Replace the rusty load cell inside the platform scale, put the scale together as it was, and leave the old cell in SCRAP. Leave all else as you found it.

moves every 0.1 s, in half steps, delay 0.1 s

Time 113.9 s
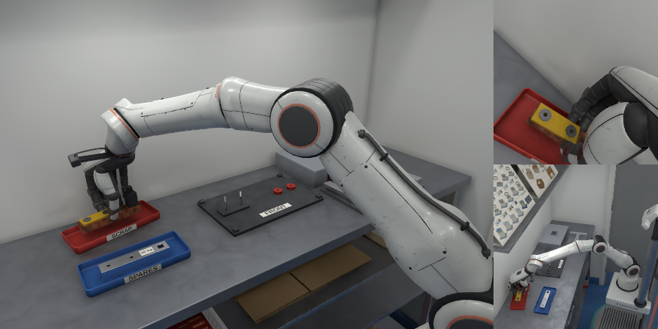C524 R407619452499600499430500572026t522543676i530591678m506591677r482589672l460590655e523537380

R503506500
R503504500
R504504499
R504506499
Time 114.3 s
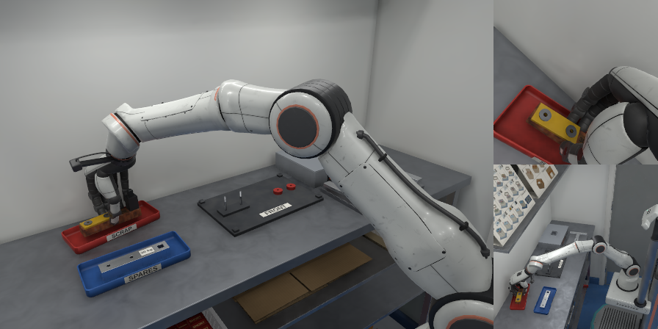C524 R407621452499600499430500572026t522543676i530591678m506591677r482589672l460590655e522538381

R501508499
R501506499
R501502499
R503500500
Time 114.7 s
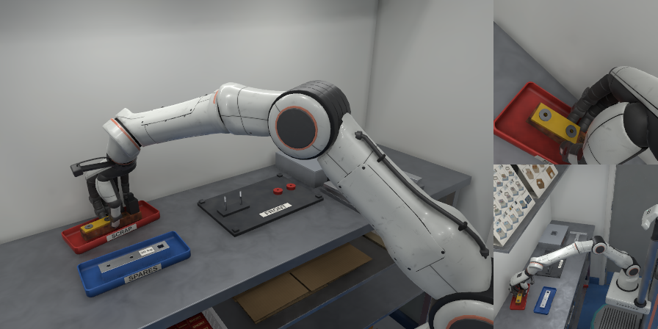C524 R407624452499600499430500572026t522543676i530591678m506591677r482589672l460590655e522538381

R503500500t499527491r501496499
hold
R503500500
R503502500
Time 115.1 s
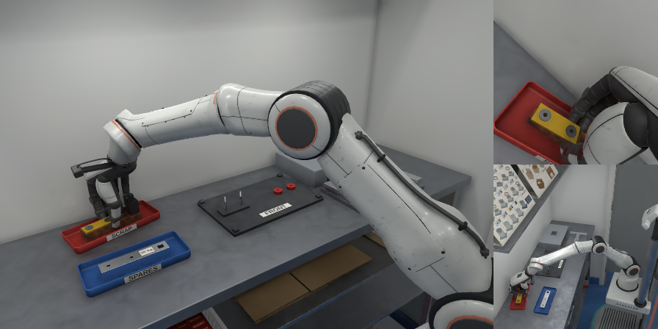C524 R407625452499600499430500572026t522543676i530591678m506591677r483589672l460590655e522538381

R503494500
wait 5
R503498497t499520494i499488497m500495498r500497499
Rt500507498i500496499m500498499r500499500
Rt500499500i500501500m500501500r500501500l500501500
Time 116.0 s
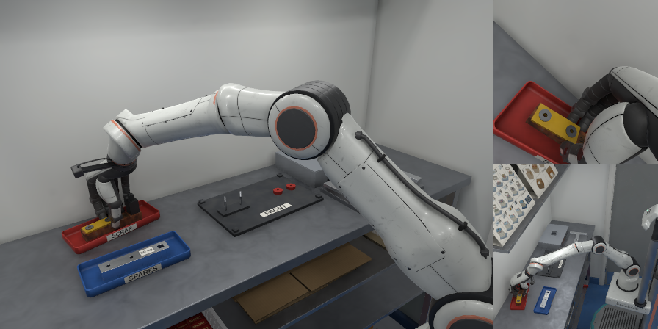C524 R407625452499600499430500572026t522543676i530591678m506591677r483590672l460590655e522538381

Rt500499500i500501500m500501500r500501500l500502500
Rt500499500i500502500m500502500r500502500l500503500
Rt500498500i500502500m500502500r500503500l500503500
Rt500495500i500504500m500504500r500506500l500506500
Rt499495500r500506500l500509500
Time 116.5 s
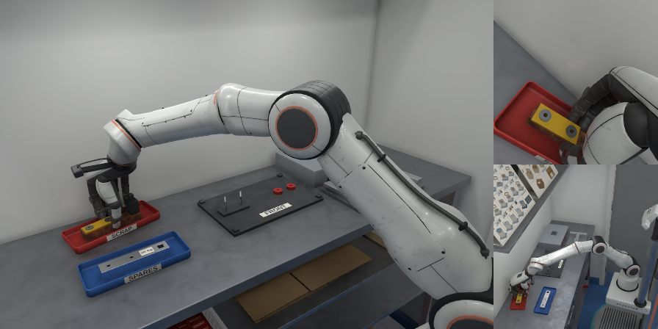C524 R407625452499600499430500572032t522540676i530594678m506593677r483592673l460593655e522538381

Rm500503501
Rl501503500
Rt500499501
hold
R503492500
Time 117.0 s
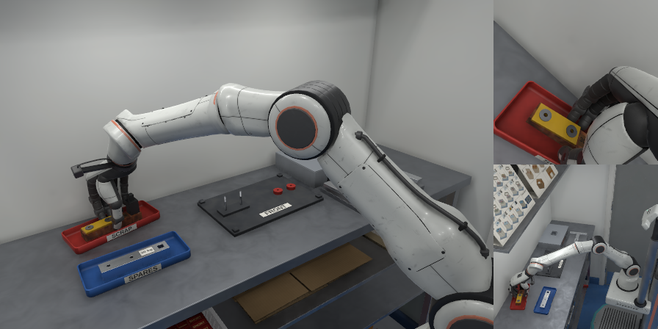C524 R407625452499600499430500572040t521535676i530597678m506597678r483598673l461601655e522538381

R503474500
R501454499
R501442499
R503438497
